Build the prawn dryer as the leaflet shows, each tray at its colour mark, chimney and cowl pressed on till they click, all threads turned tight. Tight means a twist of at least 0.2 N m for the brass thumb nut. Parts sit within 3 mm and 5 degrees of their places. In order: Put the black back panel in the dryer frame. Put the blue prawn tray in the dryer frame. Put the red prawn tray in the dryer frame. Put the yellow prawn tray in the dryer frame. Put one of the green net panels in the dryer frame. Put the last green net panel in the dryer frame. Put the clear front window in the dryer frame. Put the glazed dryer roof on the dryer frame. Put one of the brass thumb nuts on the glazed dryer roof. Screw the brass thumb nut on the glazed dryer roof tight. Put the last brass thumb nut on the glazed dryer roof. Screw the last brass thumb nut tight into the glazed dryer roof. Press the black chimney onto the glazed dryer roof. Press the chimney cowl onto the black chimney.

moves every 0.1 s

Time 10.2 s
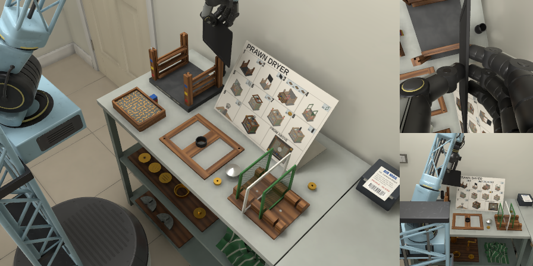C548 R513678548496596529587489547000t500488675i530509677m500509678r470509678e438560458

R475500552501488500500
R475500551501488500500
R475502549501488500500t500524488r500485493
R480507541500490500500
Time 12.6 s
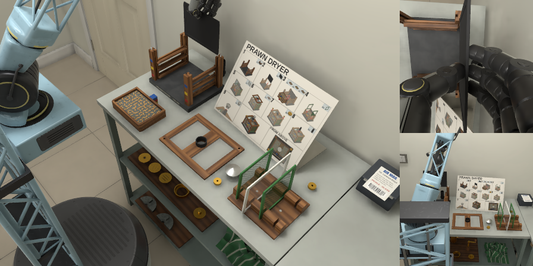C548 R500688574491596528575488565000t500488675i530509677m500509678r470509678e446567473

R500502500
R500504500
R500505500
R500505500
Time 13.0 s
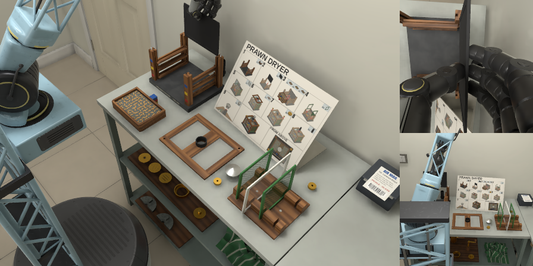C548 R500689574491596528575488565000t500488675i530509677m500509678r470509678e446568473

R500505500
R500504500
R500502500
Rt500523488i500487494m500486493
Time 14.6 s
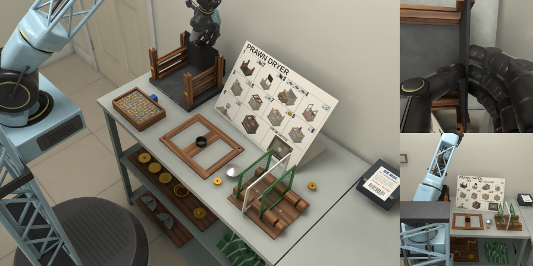C548 R500722574490596527575489565000t500488675i530509677m500509677r470509678e458581479

R499520501
R500512501t500518492i500490496m500490496r500488495
R500505501t500506498i500497499m500496499r500496499
Rt500499500i500501500m500501500r500501500
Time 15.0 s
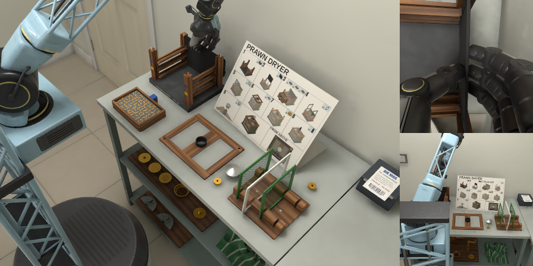C548 R500726574491596528575488565000t500487675i530510678m500510678r470509678e461584481

hold
Rt500499500i500501500m500501500r500501500
hold
Rt500498500i500503500m500503500r500503500
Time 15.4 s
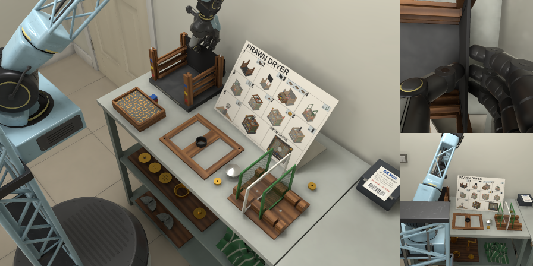C548 R500726574491596528575488565003t500485675i530511678m500511678r470511678e461584481

Rt500496499i500504499m500505499r500505499
Rt500496499m500504499r500504499
Ri500502500
Rt500499501i500502501m500502501r500503501
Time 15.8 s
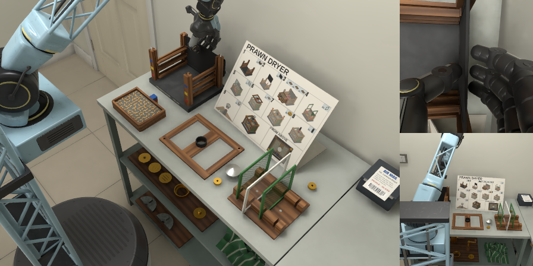C548 R500726574491596528575488565011t500481675i530515677m500515677r470515677e461584481

Ri500502501
Rt500500501
Rm500501500r500501500
hold
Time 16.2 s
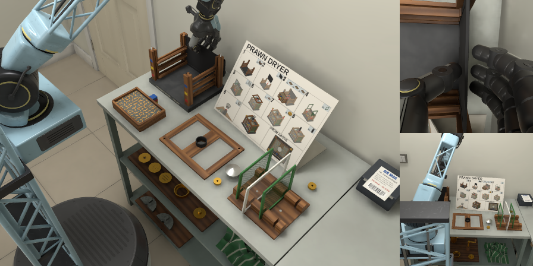C548 R500726574491596528575488565012t500481676i530516678m500517678r470517678e461584481

R500498500
R500488500
R499477500
R499471499
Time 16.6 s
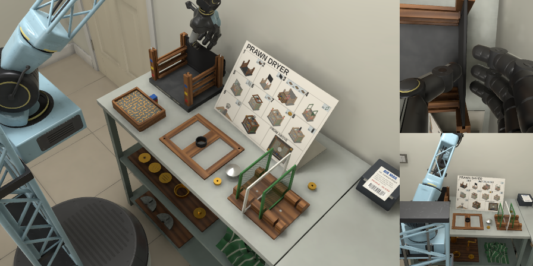C548 R500720574491596528575488565013t500481676i530516678m500517678r470517678e459582480

R497472497
R490480490
R481488483
R484494486
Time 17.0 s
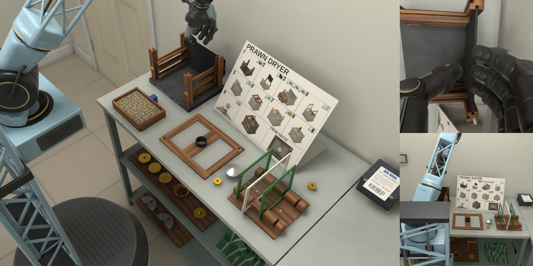C548 R495713570491596528575488565013t500481676i530516678m500517678r470517678e453574476

hold
hold
hold
Rt500499500i500501500r500501500
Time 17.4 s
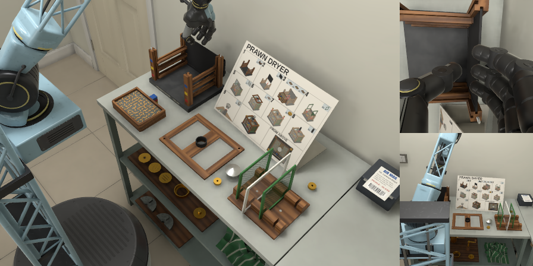C548 R495712569491596528575488565013t500481676i530516678m500517678r470517678e452573475

Rt500489504i500516504m500510504r500515504
Rt500468508i500549506m500534507r500548506
Rt500446505i500581495m500556504r500581495
Rt500440498i500581483m500558497r500580483
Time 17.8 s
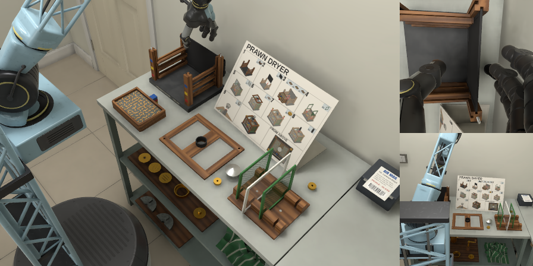C548 R495712569491596528575488565087t500447684i530576683m500557685r470576683e452573475

Rt500454494i500555480m500544493r500555479
Ri500526486m500524494r500527485
Rt500485495i500516489r500516489
Rt500490497i500512490r500511492
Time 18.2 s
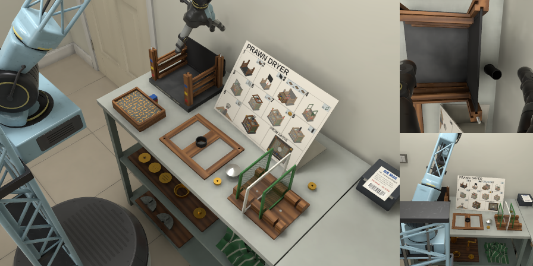C548 R495712569491596528575488565152t500412678i530615665m500589679r470616664e452573475

R496499500500501500500t500496498i500509492m500499499r500509493e500499497
R479494497500509499500t500503499m500495500e484485495
R460489494501518497500t500509500m500492500
R447485492502522496500t500510499m500490500
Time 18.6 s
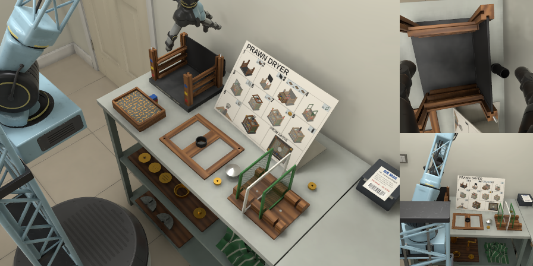C548 R484710568498595530584486552146t500414676i530624657m500583678r470625657e445567474

R445487492501523497500t500510500m500490500
R449491490501522498500t500509500m500489500
R451495488500521500500t500508500m500489500
R451498485500521502500t500506500m500489500
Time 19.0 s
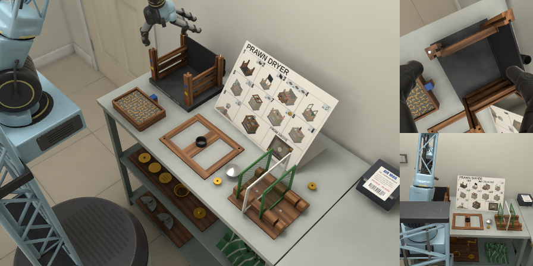C548 R463706563509595531596484522122t500424677i530624657m500570678r470625657e421554477

R451503482500522504500t500506499m500489499
R450508478499523506500t500507500m500489500
R456515475499525507500t500508500m500489500
R466522474498526507500t500508499m500489500
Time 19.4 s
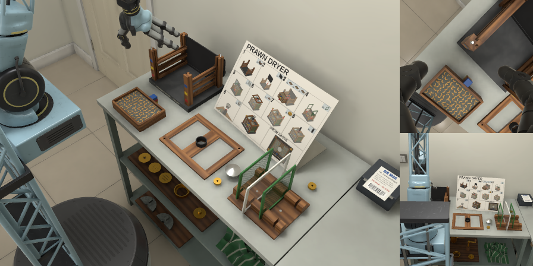C548 R444711554511596527599492487102t500432676i530624657m500557678r470625657e405549479

R481532473497526507500t500509500m500488500
R496540472496527507500t500509500m500488500
R509547471495527507500t500509500m500488500
R518549472494526506500t500509500m500488500
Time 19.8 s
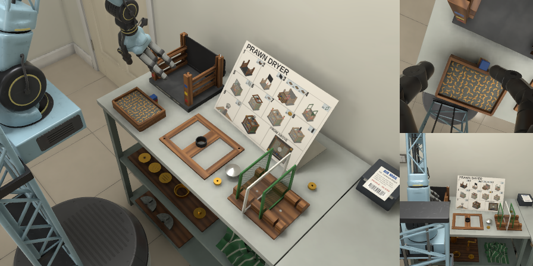C548 R444728542510598518587500451079t500441676i530624657m500543678r470625657e407553490

R521550473494526505500t500509500m500488500
R521549474494525505500t500509500m500488500
R517537480495519503500t500510500m500495500
R508517490t500511500m500495500
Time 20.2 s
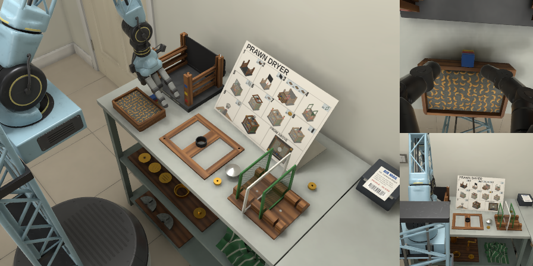C548 R451745533508599508569501428059t500450676i530624657m500532678r470625657e421565504

R501502498t500512500
Rt500512500
R500500500500500500500t500512500
Rt500505499i500500501m500491498r500499501
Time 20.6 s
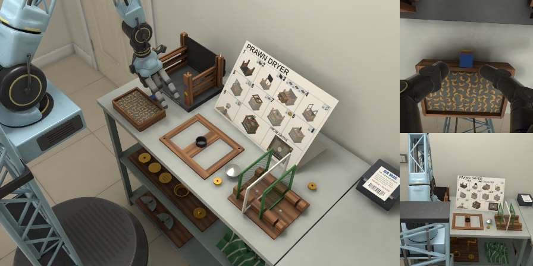C548 R451745533508599507568500426042t500464676i530624657m500529678r470625657e421566505

Rm500499500r500499500
Rt500502499m500501500
Rt500504500i500499501r500501499
Rr500505496
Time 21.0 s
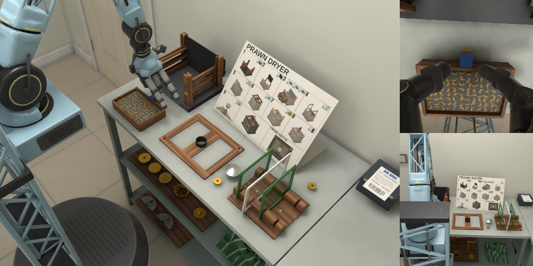C548 R451745533508599508568500426038t500467675i530625657m500528678r470621661e421566505

Rr500505496
hold
R501507501
R501521501
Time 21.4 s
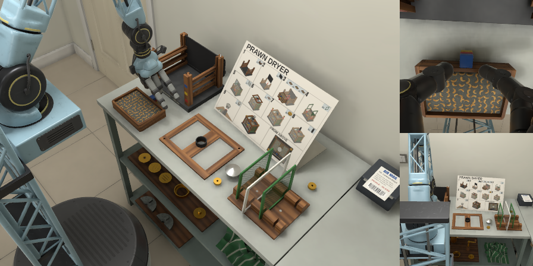C548 R451747533508599508568500426037t500469676i530625657m500529678r470624658e421566506

R502529501
R502526501
R500516500
hold
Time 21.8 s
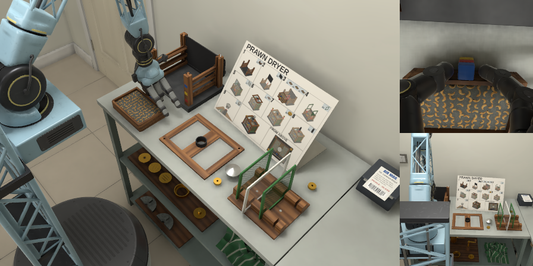C548 R452756533508599507568500426037t500469676i530624657m500529678r470623658e429574511

hold
hold
Rt500503500m500497500
Rt500506500m500494500
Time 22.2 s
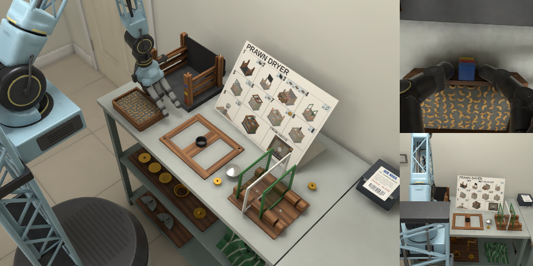C548 R452756533508599507568500426036t500469676i530624657m500528678r470623658e429574511

Rt500509500m500491500
Rt500502500m500498500r500501499
Rt500510497i500498502m500486495r500499501
Rt500518493i500494505m500473488r500496504
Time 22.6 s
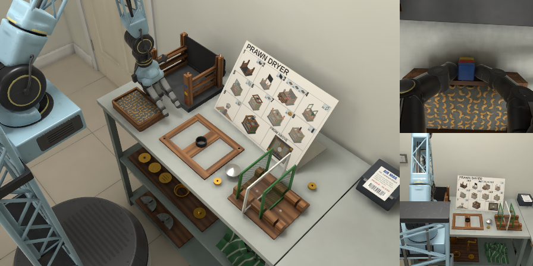C548 R452756533508599507568500426023t500476675i530624658m500522677r470623659e429574511

Ri500490508m500474489r500491507
Rt500514495m500480492r500491507
Ri500492506m500480492r500492506
Rt500514495i500492505m500479492r500492505
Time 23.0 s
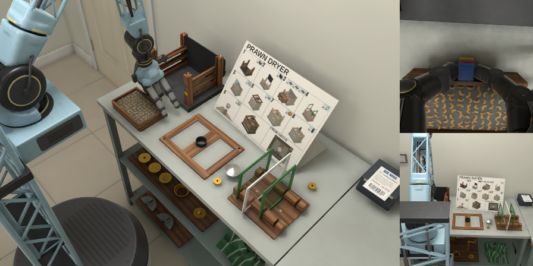C548 R452756533508599507568500426018t500478675i530613666m500519676r470613667e429574511

Rt500515494i500492505m500478491r500492505
Ri500492505m500477490r500492505
Rt500516494i500492505m500476490r500492505
R500496500t500517494i500492505m500475490r500492504
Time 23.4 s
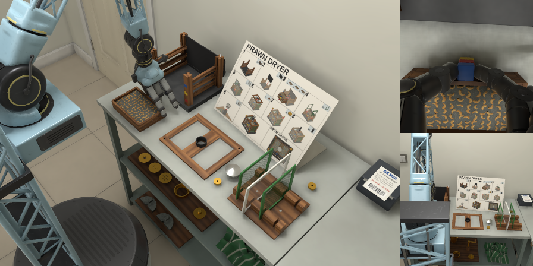C548 R452756533508599507568500426018t500477675i530604672m500519676r470606671e429574511

R500488500t500518493i500493504m500473488r500494503
R497479500500498500500t500520492i500496502m500471487r500494503
R491471499500493500500t500521491m500471486r500493504
R485470499500486500500t500522491i500498500m500470486
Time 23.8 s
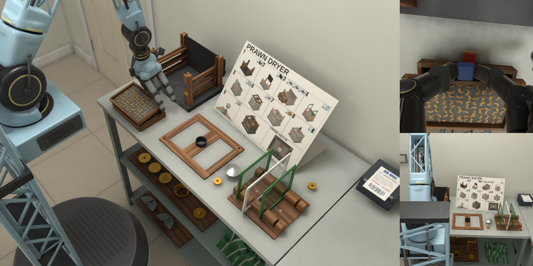C548 R449747533508599508573500431018t500477675i530598675m500518677r470603673e423568507

R481477499499480501500t500524489i500498500m500467483
R479486499499475501500t500525489i500497501m500465482r500495503
R482491499499474501500r500495502
R486492499499474501500
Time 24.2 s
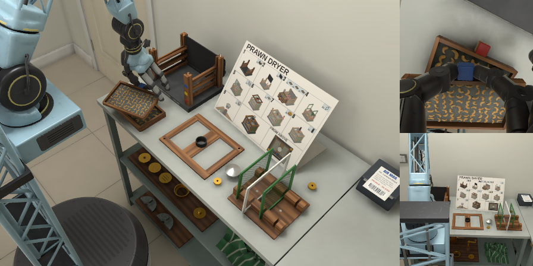C548 R441741533505599509592499460017t500477675i530595676m500518677r470603673e418562500

R488493499499474501500
R489494500499474500500r500493503
R491494499499474500500e508497485
R492495498499474501500r500492504e511498484
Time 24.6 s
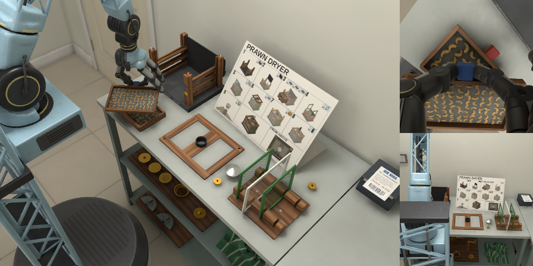C548 R437739533502600509600499493017t500477675i530595676m500518676r470602672e419560496

R496496497500474501500e511498486
R496496497500474501500e509499487
R497496497499474500500e509499487
R498497496499474500500
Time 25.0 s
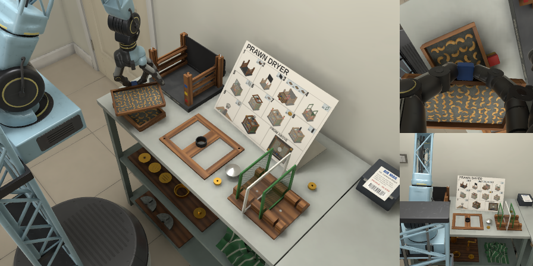C548 R435737531498600508594499535017t500477675i530595676m500518676r470602672e422559490

R499497495499474500500
R500497495500474500500
R500497495500474500500
R501497494499475500500
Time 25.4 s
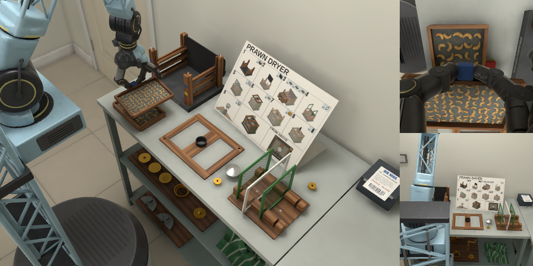C548 R435736529496600506574499567017t500477675i530595676m500518676r470602672e426559485

R502498495499475499500
R502498495500474499500
R502498494500474500500
R502497493499474500500
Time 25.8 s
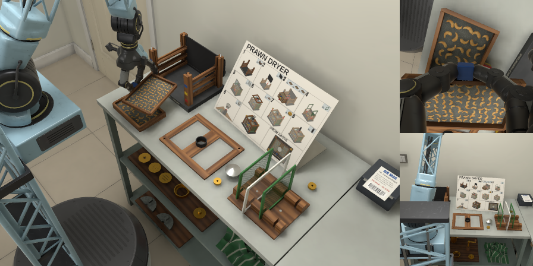C548 R436735526495600504544498590017t500477675i530595676m500518676r470602672e430559480

R502497494499474499500
R502498495500474499500
R502498494500475499500
R502498494499475499500
